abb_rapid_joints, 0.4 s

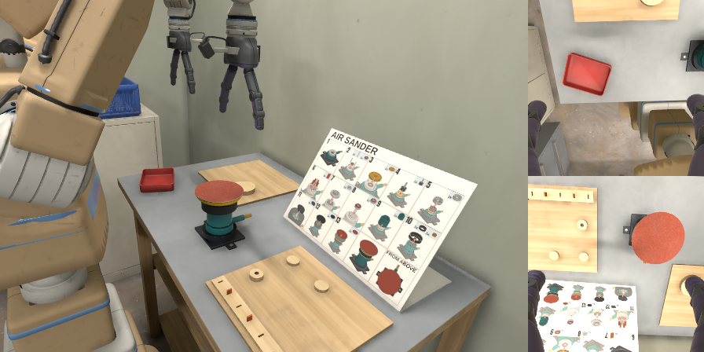R joints 154 -2 -132 75 -73 70 64, 386 -136 358, 0 0 -100, 0 100 0, 126, tips 0 -74 146, 0 74 147. L joints 151 7 -142 71 -83 66 -141, 414 251 355, 0 0 -100, 0 -100 0, 126, tips 0 75 146, 0 -74 147. Torso joints 453. Base. Camera 39 -721 524, 53 74 -41, 83 -56 5
T_ROB_R: MoveAbsJ [153.9,-2.4,-131.6,75.0,-72.9,69.8,63.5], vmax, fine, tool0;
T_ROB_R: g_MoveTo 126.1;
T_ROB_R: Set_thumb [0.0,-74.4,146.1];
T_ROB_R: Set_index [0.0,73.6,146.7];
T_ROB_L: MoveAbsJ [151.0,7.2,-141.5,71.4,-83.4,66.0,-140.9], vmax, fine, tool0;
T_ROB_L: g_MoveTo 126.1;
T_ROB_L: Set_thumb [0.0,74.6,146.0];
T_ROB_L: Set_index [0.0,-74.1,146.5];
Set_torso [452.6];
Set_base [0.0,0.0,0.0];

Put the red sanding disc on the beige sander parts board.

T_ROB_R: MoveAbsJ [154.7,-1.4,-132.7,76.4,-71.5,70.0,59.8], vmax, fine, tool0;
T_ROB_R: g_MoveTo 121.8;
T_ROB_R: Set_thumb [0.0,-66.4,146.1];
T_ROB_R: Set_index [0.0,65.6,146.8];
T_ROB_L: MoveAbsJ [150.5,4.4,-141.7,69.7,-83.8,68.2,-136.7], vmax, fine, tool0;
Set_base [0.2,0.1,0.0];
